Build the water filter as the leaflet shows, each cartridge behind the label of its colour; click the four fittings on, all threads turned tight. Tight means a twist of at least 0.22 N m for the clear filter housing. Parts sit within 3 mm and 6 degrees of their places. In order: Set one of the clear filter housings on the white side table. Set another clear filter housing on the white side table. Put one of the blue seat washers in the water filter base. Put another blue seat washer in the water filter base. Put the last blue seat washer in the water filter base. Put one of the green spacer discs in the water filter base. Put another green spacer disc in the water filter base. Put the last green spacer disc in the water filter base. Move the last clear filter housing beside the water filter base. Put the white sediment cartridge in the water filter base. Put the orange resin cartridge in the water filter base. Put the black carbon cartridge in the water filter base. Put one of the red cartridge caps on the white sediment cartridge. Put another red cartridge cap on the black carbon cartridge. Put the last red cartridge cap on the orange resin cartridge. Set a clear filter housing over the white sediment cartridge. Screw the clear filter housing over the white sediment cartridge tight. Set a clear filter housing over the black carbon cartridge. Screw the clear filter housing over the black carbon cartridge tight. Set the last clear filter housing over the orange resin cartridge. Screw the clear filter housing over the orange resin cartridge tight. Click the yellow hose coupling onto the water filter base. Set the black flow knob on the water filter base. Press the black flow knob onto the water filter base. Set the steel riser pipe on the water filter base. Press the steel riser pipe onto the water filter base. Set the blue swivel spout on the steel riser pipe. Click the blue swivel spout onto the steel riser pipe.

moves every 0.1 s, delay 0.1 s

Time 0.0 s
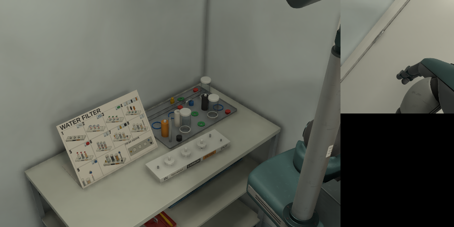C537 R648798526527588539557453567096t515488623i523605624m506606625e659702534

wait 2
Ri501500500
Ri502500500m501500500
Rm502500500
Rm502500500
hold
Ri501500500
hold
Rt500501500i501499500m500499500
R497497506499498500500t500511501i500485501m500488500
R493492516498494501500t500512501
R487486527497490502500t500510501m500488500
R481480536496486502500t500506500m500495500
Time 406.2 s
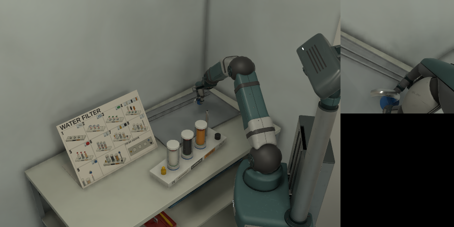C537 R535809682500600501472499596011t516529624i516566625m507545563e566705586

R507470456
R506470456499498499500
R506471456
R507473456499499500500
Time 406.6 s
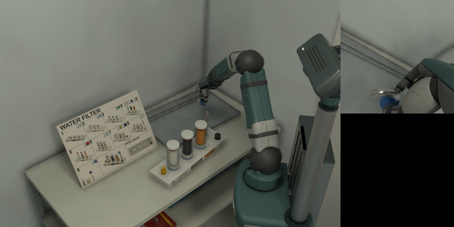C537 R538797663500600501471499596011t516529624i516566625m507545563e570690570

R507478457499499500500
R505491467
R503504479499499499500
R500508490
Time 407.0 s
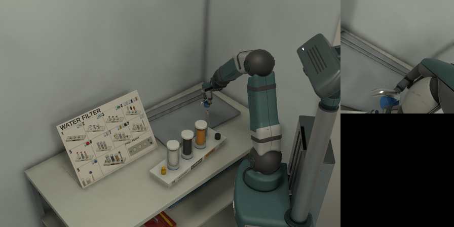C537 R541788646500600501469499595011t516529624i516566625m507545563e575681554

hold
R500500500499500500500
hold
hold
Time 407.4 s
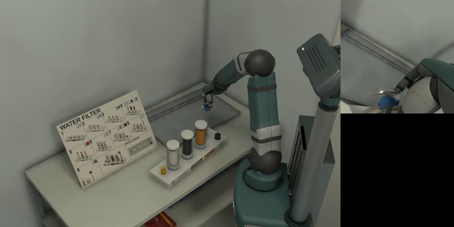C537 R541790643500600500468500595011t516529624i516566625m507545563e575681553

R500503499501501501500
R501505498502502502500
R501506499502502502500
R500507500
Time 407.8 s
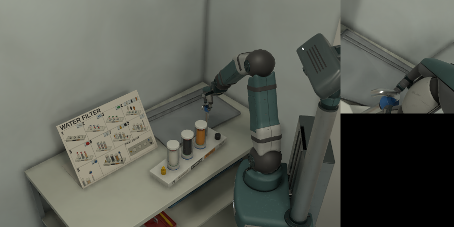C537 R541791643499600501470499595011t516529624i516566625m507545563e575681553

R500507500
R500507500
hold
hold
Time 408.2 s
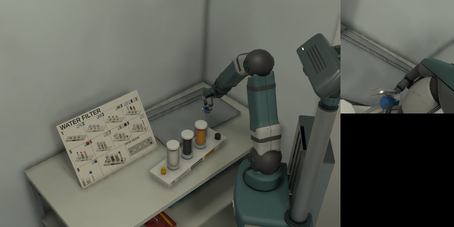C537 R541794643498600502471498596011t516529624i516566625m507545563e574682555

hold
Rt501506499i501493499
Rt500501500i500499500
R500500500t500498500i500502500
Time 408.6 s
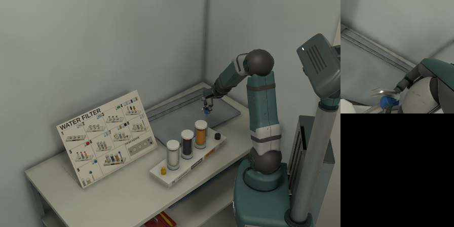C537 R541794643498600502471498596012t516529624i516566626m507545563e574682555

Rt500496500i500504500
Rt500494500i500506500m500499503
Rt500494500m500499506
Rt500496500i500502500
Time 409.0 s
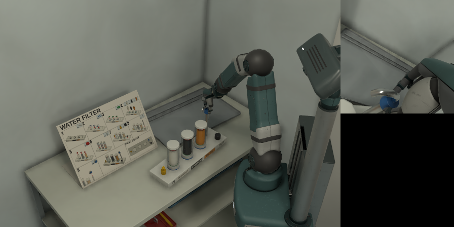C537 R541794643498600502471498596019t516524624i516571626m507544565e574682555

Rm499500506
Rm499500505
Rm499500505
Rm500500502
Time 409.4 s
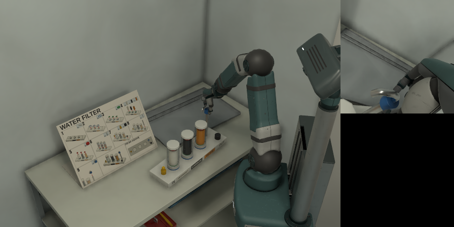C537 R541794643498600502471498596022t515521624i516572626m506543572e574682555

Rm500500502
hold
R500494500
R500484500
R498477501
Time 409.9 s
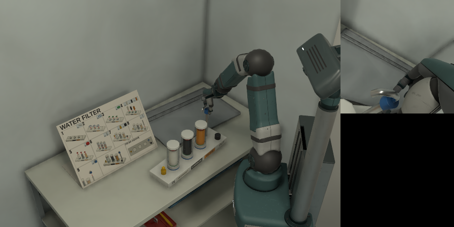C537 R541794643498600502471498596022t515521624i516572626m506543574e574682554

R496475501500499500500
R488481505501497500500t500498500i500502500
R477491510502495500500
R474502511502494500500t500498500i500503500
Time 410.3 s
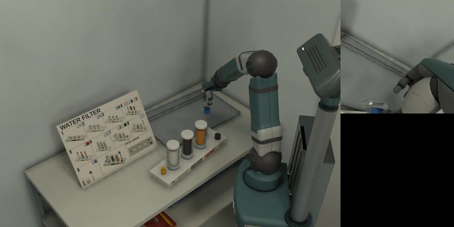C537 R539784644498600503469497595022t515521624i516573626m506543574e575680550

R477509509501495500500
R485512506501497500500t500499500
R493516502
R500514496
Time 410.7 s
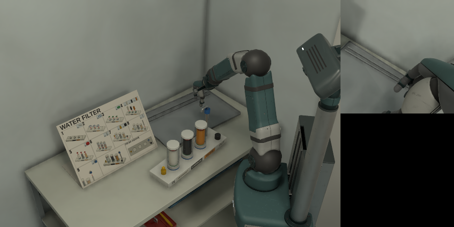C537 R530787648498600504463495593025t515519624i516575626m506543575e571682555

R504507489
R508502484
R511500485500501500500
R514500489500502500500
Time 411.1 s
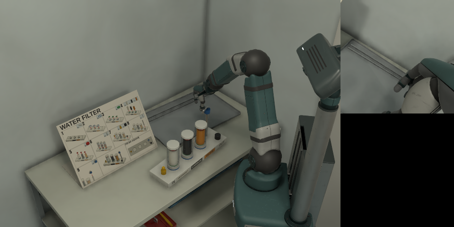C537 R531791645498600505462495593025t515519624i516576626m506543575e572682555

R516500493500503500500
R516500495500503500500
R515499498500503500500
R513500501
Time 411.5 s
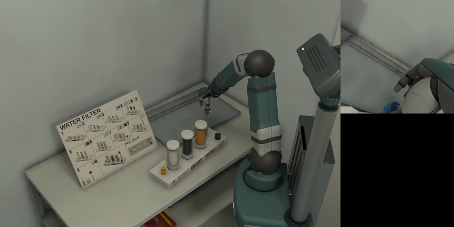C537 R537791641498600505466494594025t515519624i516576626m506543575e574680551

R510500502500502500500
R508500503500502500500
R507500503
R505500502500501500500
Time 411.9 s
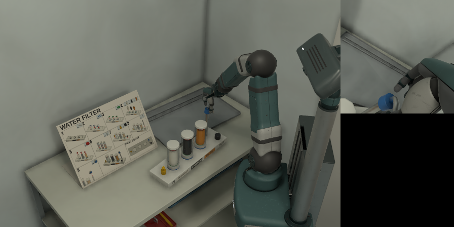C537 R542790641498600505469494595025t515519624i516576626m506543575e575680551

R503500501
R501497500
R498493499
R497487499499500500500
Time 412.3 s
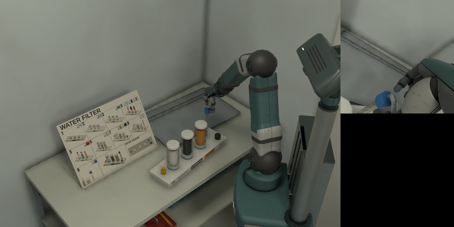C537 R543790642498600505470494595025t515519624i516576626m506543575e576680550

R498483500498502501500
R499486502497505504500
R499493503496509506500
R498498504496511507500
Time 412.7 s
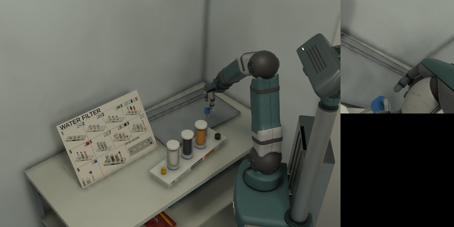C537 R542784642496600503473496596025t515519624i516576626m506543575e577679547

R499500504496511507500
R500500503497509506500
hold
hold
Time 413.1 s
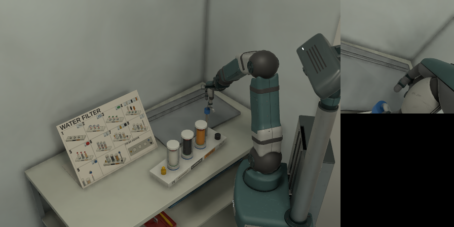C537 R541784643486599499488500599025t515519624i516576626m506543575e577679548

hold
R500500500t500499500i500501500
Rt500492501i501509501m500501511
Rt500482502i504520501m499513534
Rt500474499i506525499m499544547
Rt500477497i506521497m501558538
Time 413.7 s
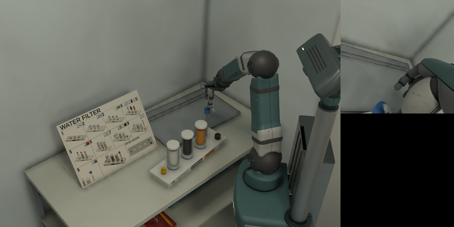C537 R541784643485599499489500599038t515511626i517585627m506544588e577679548

Ri505512497m502548518
Rm501527503
hold
hold
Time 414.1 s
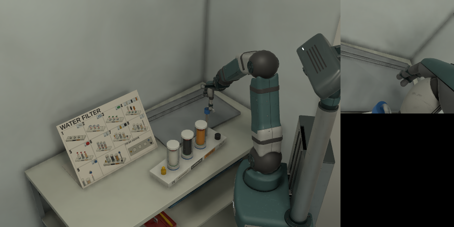C537 R541784643485599499489500599096t515489623i523606624m506602626e576679548

Rt500514502i500487502m500492500
R500501499t500518502i500483502m500489500
Rt500517501m500489499
Rt500512500i500490500m500489500
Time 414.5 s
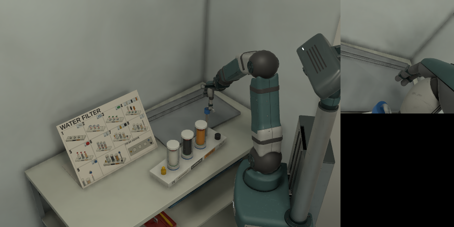C537 R541784643485599499489500599083t515498624i524595626m506599626e576679548

Rt500512500i500491500m500488500
Rt500508500i500490499m500488500
Rt500506500i500490500m500488500
Rt500503500i500496500m500490500
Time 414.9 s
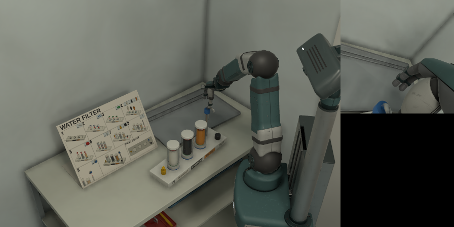C537 R541784643485599499489500599055t515513625i524582626m506585626e576679548

Rt500503500i500495500m500495500
Rt500503500m500497500
Rt500499500i500499500
Rt500504499i500498499m500496499
Rt500502500i500499500m500499500
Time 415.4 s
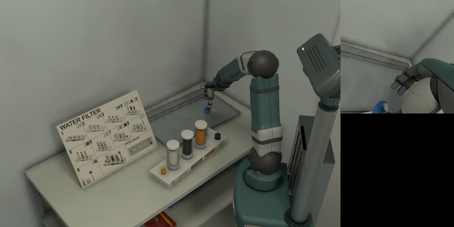C537 R541784643485599499489500599042t515517624i524575625m506575625e576679548

R499501500t500505500i500497500m500498500
R499507500t500501500i500500501m500501500
R500515500
R500518500t500499500i500501500
R500517500
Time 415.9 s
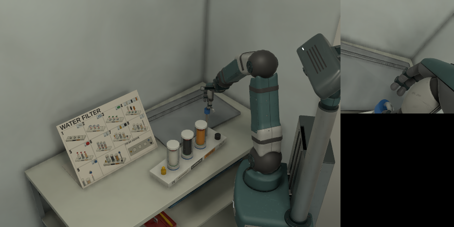C537 R541787643485599499489500599038t515520624i524574626m506574625e576680550

R500515500
R500514500
R500509500
R500503500
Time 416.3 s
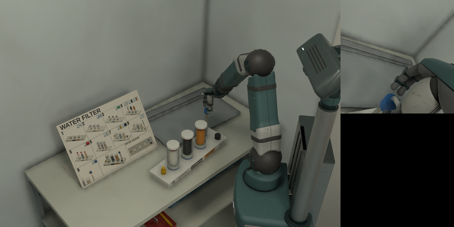C537 R541794643485599498489500599039t515520624i524574626m506574625e574682555

hold
Rt500505500i500495500m500496500
hold
Ri500495500m500496500
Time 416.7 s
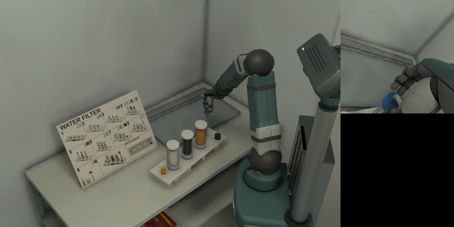C537 R541795643485599499489500599038t515520624i524573626m506574625e574682555

Rt500504500i500494500m500496500
Rt500504500i500494500m500496500
Ri500494500m500496500
Rt500504500i500494500m500496500
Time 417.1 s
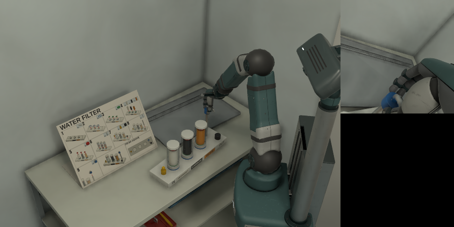C537 R541795643485599499489500599026t515526624i524566626m506568625e574682555

Rt500499500i500499500m500496500
Rm500496500
Rt500502500i499496499m501500500
Rt501514497i499491498m500496498
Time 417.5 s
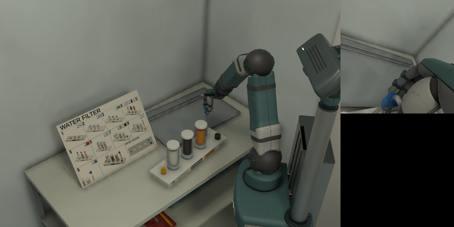C537 R541795643485599499489500599023t515526625i524564626m506564625e574682555

Rt502523493i498487496m500491496
Rt502524492i498486495m499490495
Rt503524492i498486495m499489495
Ri497485495
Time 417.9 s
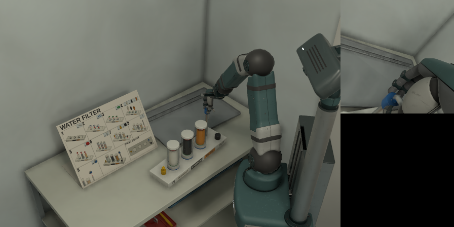C537 R541795643485599499489500599019t515529624i524562626m506564625e574682555

Rt503524492m500489496
hold
hold
R500503500
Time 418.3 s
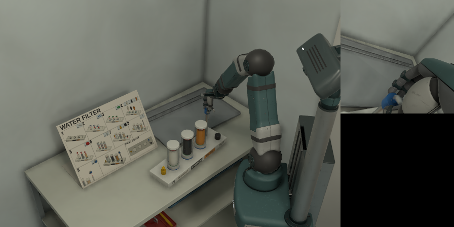C537 R541795643485599499489500599019t515528624i524562626m506563625e574682555

R500506500
R500508499t503526491
R500510499t504529489i497483494m500488495
R500513499t504532487i497482493m500486494
